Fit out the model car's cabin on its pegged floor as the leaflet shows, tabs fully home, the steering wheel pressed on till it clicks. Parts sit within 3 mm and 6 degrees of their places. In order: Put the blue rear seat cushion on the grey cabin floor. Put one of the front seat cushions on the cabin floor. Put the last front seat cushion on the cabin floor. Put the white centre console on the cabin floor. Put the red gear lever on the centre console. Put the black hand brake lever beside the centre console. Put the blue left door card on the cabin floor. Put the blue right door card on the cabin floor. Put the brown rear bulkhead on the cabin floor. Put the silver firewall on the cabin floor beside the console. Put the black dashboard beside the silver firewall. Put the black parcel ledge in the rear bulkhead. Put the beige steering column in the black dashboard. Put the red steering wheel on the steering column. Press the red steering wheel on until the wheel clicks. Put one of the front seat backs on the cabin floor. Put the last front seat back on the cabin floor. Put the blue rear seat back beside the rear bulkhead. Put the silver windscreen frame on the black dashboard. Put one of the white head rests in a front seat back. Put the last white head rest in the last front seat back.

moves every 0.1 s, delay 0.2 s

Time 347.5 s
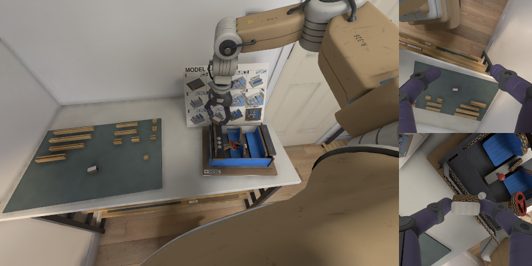C552 R525618362500600501574501433029t500477646i500523647e569526342 L420538230500600500412500452060t500539646i500462646e412477173 E469552

R541505503500538500500
R540507503500537500500
R531515502500529500500
R520522501500519499500
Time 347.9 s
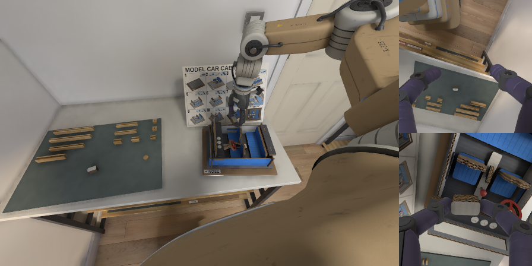C552 R544621364500600500523500403029t500477646i500523647e585530340 L419538230500600500412500452060t500539646i500462646e412477173 E469552

R509520500500509499500
R502514499
R500506498
hold
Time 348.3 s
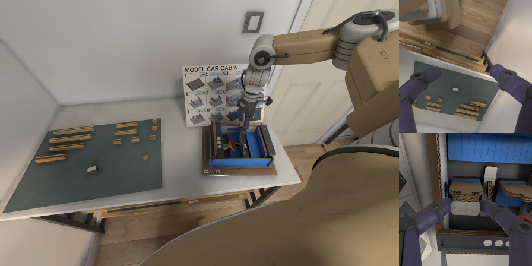C552 R551630364501600500499500400029t500477646i500523647e590535338 L419538230500600500412500452060t500539646i500462646e411477173 E469552

hold
R500498499
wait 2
R499498499
hold
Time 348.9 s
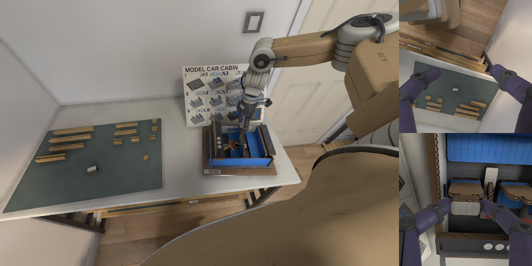C552 R551631364501600500499500400029t500477646i500523647e590536338 L419538230500600500412500452060t500539646i500462646e412477173 E469552

R499498498
hold
hold
R500499499
hold
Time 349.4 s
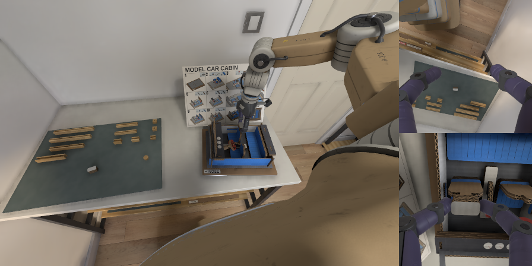C552 R551631364501600500499500400029t500477646i500523647e590536338 L419538230500600500412500452060t500539646i500462646e412477173 E469552

R501499499500501500500
R501500499
R500502499
R500503499
R500503498
R500504498
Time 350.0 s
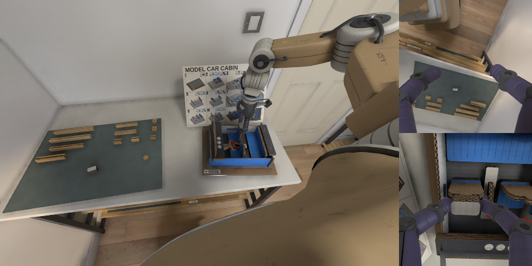C552 R551631364501600500498500400029t500477646i500523647e590537338 L419538230500600500412500452060t500539646i500462646e412477173 E469552

R500503499
R500503499
R500503499
R500502499
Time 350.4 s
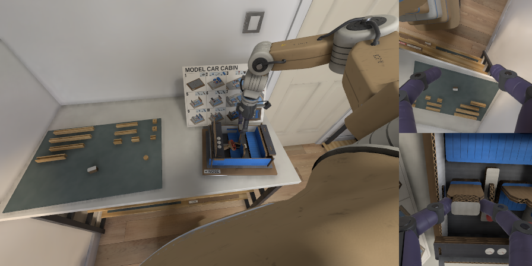C552 R551634364501600500498500400029t500477646i500523647e590538338 L419538230500600500412500452060t500539646i500462646e412477173 E469552

hold
hold
R501499499
hold
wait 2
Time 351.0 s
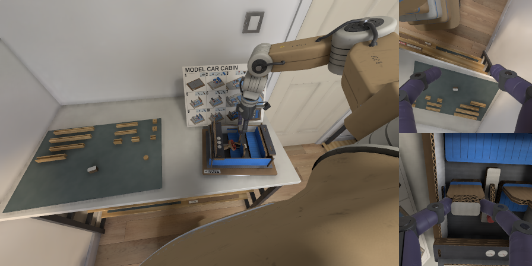C552 R551634364501600500499500400029t500477646i500523647e590538339 L419538230500600500412500452060t500539646i500462646e412477173 E469552

hold
R500499499
Rt500504499i500493498
Rt500501500i500499500
Rt500498500i500502500
Rt500496500i500504500
Rt500492500i500508500
Rt500492500
Rt500495500
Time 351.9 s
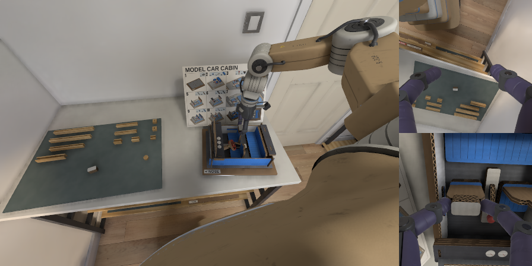C552 R551635364501600500498500400035t500474646i500526647e590538339 L419538230500600500412500452060t500539646i500462646e412477173 E469552

Ri500502500
R500495498
R500487498
R500478499
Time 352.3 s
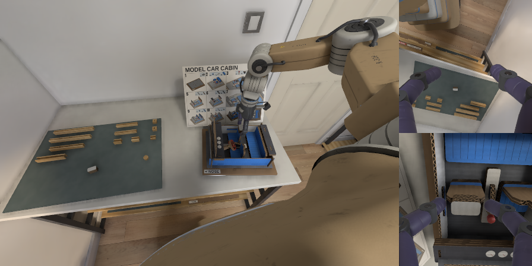C552 R551634364501600500498500400047t500468646i500532647e590538339 L419538230500600500412500452060t500539646i500462646e412477173 E469552

R500470499
R500466499e503481498
R500468499e500479498
R500474498500500500500e499482498
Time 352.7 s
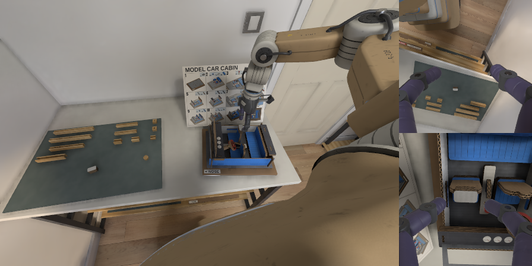C552 R551624364500600500498500400047t500468646i500532647e592535338 L419538230500600500412500452060t500539646i500462646e412477173 E469552

R500482498e500486498
R500489499
R500494499
R500497499
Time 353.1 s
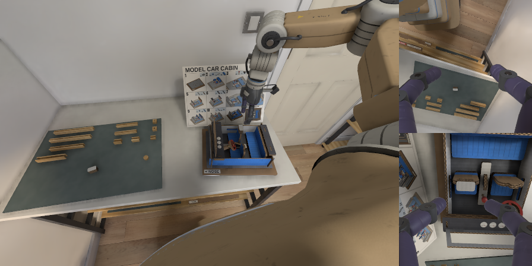C552 R551615364500600501498501400047t500468646i500532647e593527336 L419538230500600500412500452060t500539646i500462646e411477173 E469552

hold
hold
B501502502
B505509512
B510521527
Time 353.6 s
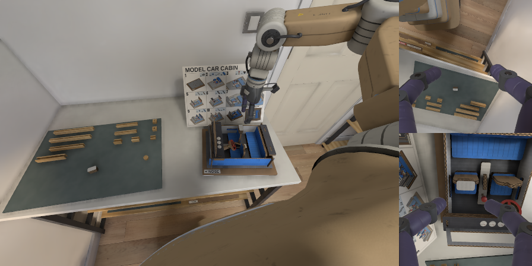C552 R551614364500600500498500400047t500468646i500532647e592526336 L419538230500600500412500452060t500539646i500462646e411477173 E469552

B515533542
B520543554
B523549562
B524555568
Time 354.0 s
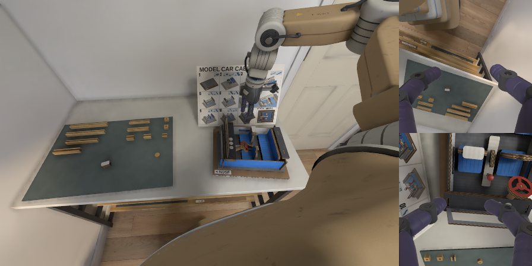C552 R550615364500600500498500400047t500468646i500532647e589526336 L418538230500600500412500452060t500539646i500462646e409478172 E468552

B524555569
B523552565
B520545557
B516536545
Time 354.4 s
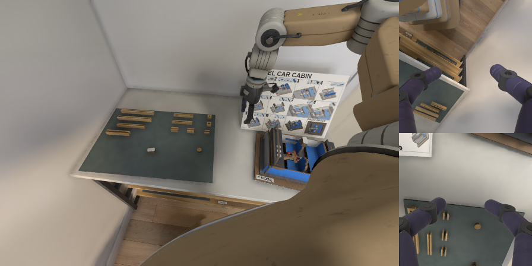C552 R551614364500600500499500400047t500468646i500532647e593526336 L419538230500600500412500452060t500539646i500462646e412478172 E469552

B512525531
B506512516
hold
hold
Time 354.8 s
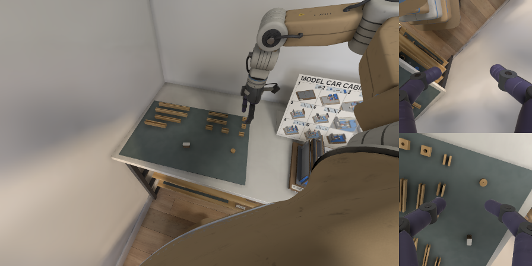C552 R552614364501600500498500400047t500468646i500532647e595526336 L420538230500600500412500452060t500539646i500462646e413478173 E469552

hold
hold
hold
hold
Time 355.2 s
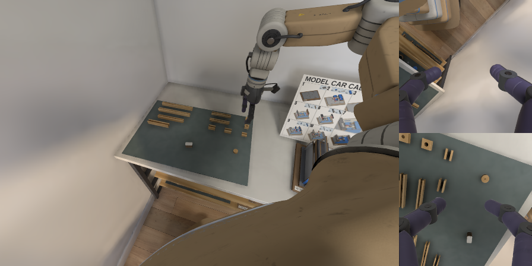C552 R551614364500600500498500400047t500468646i500532647e592526336 L419538230500600500412500452060t500539646i500462646e411478173 E469552

hold
hold
hold
R489504498500492500500t500499500i500501500
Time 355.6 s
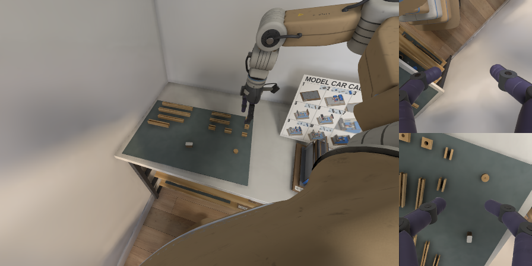C552 R551614364500600500498500400047t500468646i500532647e593526336 L419538230500600500412500452060t500539646i500462646e412477173 E469552

R477510497500483500500
R463517495500472500500
R451524494500463500500t500499500i500501500
R446527494500459500500
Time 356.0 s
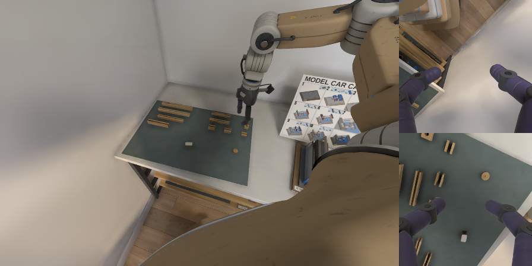C552 R546617364500600500511500401048t500467646i500532647e588527338 L419538230500600500412500452060t500539646i500462646e411477173 E469552

R445527493500458500500
R443528493501457501500
R443528493501457501500e439515497
R445527494501458501500e440519491
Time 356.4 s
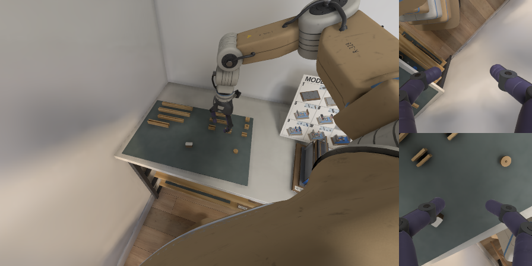C552 R524629362501600499565499424050t500466646i500533647e566532343 L419538230500600500412500452060t500539646i500462646e412477173 E469552

R449526495500460501500e445524485
R461525495500469501500e457526484
R474524497501479501500e470527485
R487519499501489501500
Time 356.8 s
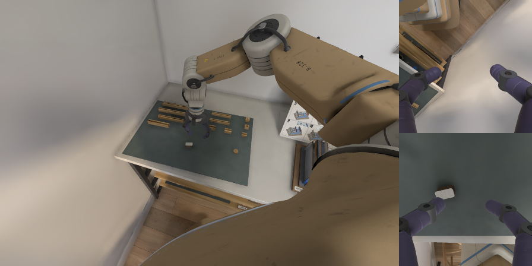C552 R501642360501600499597499477050t500466646i500533647e540540340 L420539230500600500412500452060t500539646i500462646e412478173 E469552

R497515499
R501507500
R501501500501500501500
hold
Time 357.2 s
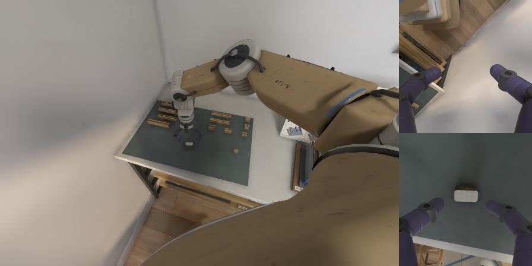C552 R493651359501600499600499497050t500466646i500533647e531549335 L420538230500600500412500452060t500539646i500462646e412478173 E469552

hold
hold
hold
R502499499
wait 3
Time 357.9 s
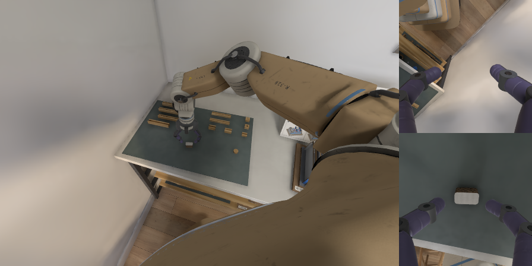C552 R493651359500600500600500497050t500466646i500533647e532549335 L420538230500600500412500452060t500539646i500462646e412478173 E469552

R502506499
R502514499
R501515499
R501510500
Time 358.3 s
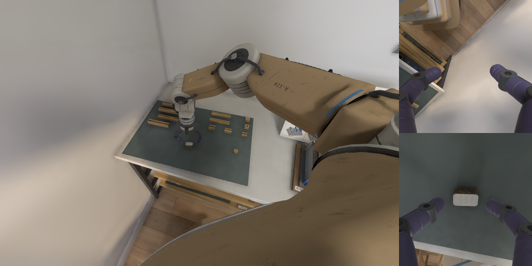C552 R493654359500600500600500497050t500466646i500533647e531550335 L420538230500600500412500452060t500539646i500462646e412478173 E469552

R501505499e498510496
hold
hold
hold
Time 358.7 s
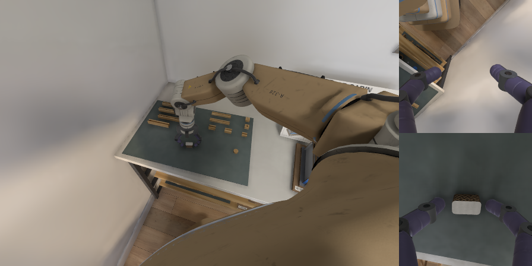C552 R493658359500600500600500497050t500466646i500533647e530556333 L420538230500600500412500452060t500539646i500462646e412478173 E469552

Rt500505500i500495500
hold
Rt500505500i500494500
Rt500505500i500494500
Rt500505500i500494500
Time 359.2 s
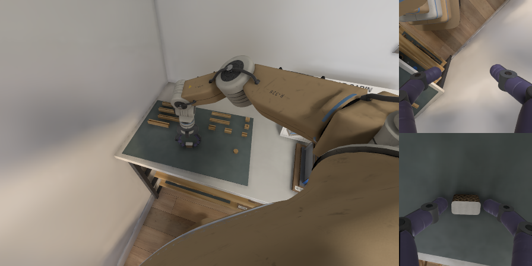C552 R493658359500600500600500497042t500470646i500529647e530556333 L420538230500600500412500452060t500539646i500462646e412478173 E469552

Rt500505500i500494500
Rt500505500i500494500
Rt500502499i500497499
Rt500505498i500493497
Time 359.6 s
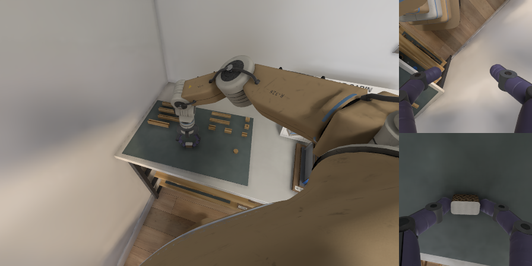C552 R493658359500600500600500497032t500475646i500524647e530556333 L420538230500600500412500452060t500539646i500462646e412478173 E469552

Rt500507497i500489496
R502497499t500507498
R502487499
R501475500
